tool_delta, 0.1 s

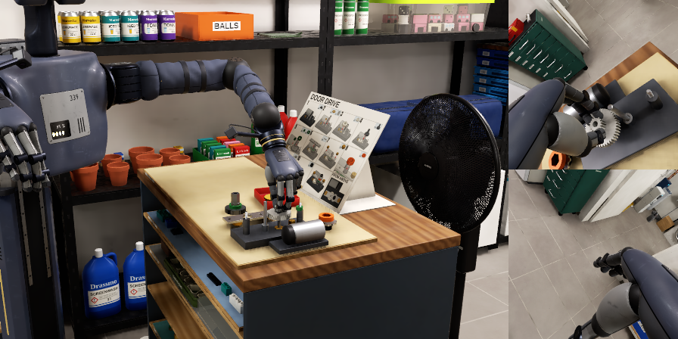R -373 284 910, 0 100 0, 82 0 -58, 96, tips 15 -12 123, 21 106 124, 4 106 125, -13 107 122, -28 104 102. L 61 498 1351, 1 100 0, -42 1 91, 10, tips 16 -36 124, 23 -61 125, 6 -61 125, -10 -43 56, -22 -41 51. Base. Camera 590, 0 29 96, 100 0 0

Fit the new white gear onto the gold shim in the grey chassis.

R500500500 L501500505500500500490t501489497i499506498m500505498r500501500l500500500 B500500500
